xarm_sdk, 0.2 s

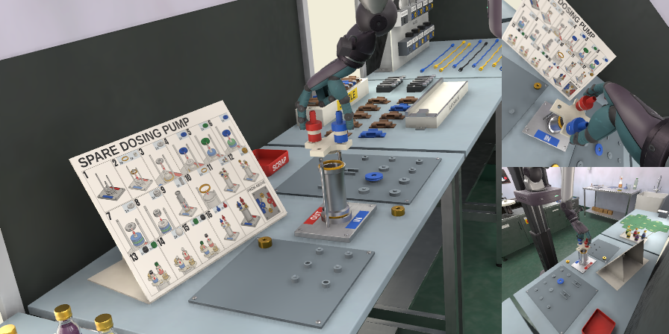R 487 5 1027, 1 0 -100, 100 0 1, 85, tips 15 -2 125, 24 97 125, 6 97 125, -10 43 56, -22 42 51. Base. Camera -12 1119 1369, 50 -80 -32, -86 -49 -13
arm.set_servo_cartesian([486.7, 5.2, 1026.8, 179.7, 0.0, 89.9])
arm.set_gripper_position(750)
arm.move_thumb(15.1, -2.4, 124.7)
arm.move_index(24.1, 97.1, 125.5)
arm.move_middle(5.8, 97.5, 125.4)
arm.move_ring(-10.0, 42.9, 56.0)
arm.move_little(-21.9, 41.6, 51.0)
base.move(0.0, 0.0, 0.0)

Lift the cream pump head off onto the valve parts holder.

arm.set_servo_cartesian([496.3, 42.6, 1044.2, 179.7, 0.1, 94.4])
arm.set_gripper_position(621)
arm.move_thumb(16.1, 17.2, 125.7)
arm.move_index(22.9, 87.7, 126.5)
arm.move_middle(6.1, 88.9, 125.4)
arm.move_ring(-10.2, 43.1, 55.8)
arm.move_little(-21.4, 41.2, 51.2)
base.move(-0.1, 0.0, 0.0)
